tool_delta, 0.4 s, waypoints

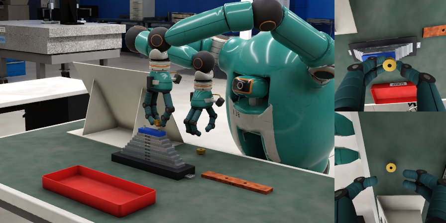R 117 430 1640, 0 100 1, -65 1 -76, 48, tips 0 -33 129, 12 31 131, -12 32 131. L -21 348 1480, -1 100 0, 64 0 -76, 18, tips 0 19 145, 12 -17 146, -12 -17 146. Base. Camera 499, 0 21 98, 100 -1 0

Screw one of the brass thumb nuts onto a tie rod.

R500500500500500500501t500499500i500501500m500501500 L501501503500500500485t500487495i500511496m500512496 B500500500
